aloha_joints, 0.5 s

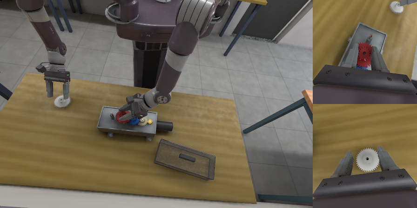R joints 92 59 49 73 104 46 -2, 203 -536 61, 69 -18 -71, -26 -97 0, 64. L joints -39 68 21 75 111 38 22, 371 -234 111, -4 -71 -70, -100 4 2, 34. Torso joints 909. Base. Camera 674 -219 737, -46 20 -86, 19 97 12
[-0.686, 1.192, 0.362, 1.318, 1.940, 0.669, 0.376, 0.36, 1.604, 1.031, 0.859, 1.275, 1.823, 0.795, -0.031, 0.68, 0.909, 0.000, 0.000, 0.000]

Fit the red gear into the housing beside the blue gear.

[-0.685, 1.222, 0.362, 1.292, 1.945, 0.669, 0.370, 0.00, 1.603, 1.031, 0.859, 1.275, 1.823, 0.795, -0.031, 0.68, 0.909, 0.000, 0.000, 0.000]
